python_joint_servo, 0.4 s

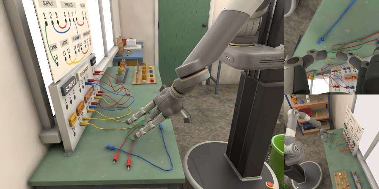R joints -72 56 -33 102 -18 40 15, 528 279 64, 33 -41 -85, 84 53 7, 22, tips 0 -24 158, 30 122 159, 0 22 160, -30 125 157. Torso joints 819. Camera 623 925 479, -5 -91 -41, -100 8 -4
arm.servo_j([-1.258, 0.975, -0.581, 1.776, -0.306, 0.695, 0.261])
arm.gripper.move(0.022)
arm.move_thumb(0.000, -0.024, 0.158)
arm.move_index(0.030, 0.122, 0.159)
arm.move_middle(0.000, 0.022, 0.160)
arm.move_ring(-0.030, 0.125, 0.157)
torso.move(0.819)

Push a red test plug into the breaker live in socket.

arm.servo_j([-1.273, 0.917, -0.581, 1.908, -0.428, 0.318, 0.142])
arm.move_thumb(0.000, -0.023, 0.158)
arm.move_index(0.030, 0.125, 0.156)
arm.move_ring(-0.030, 0.124, 0.157)
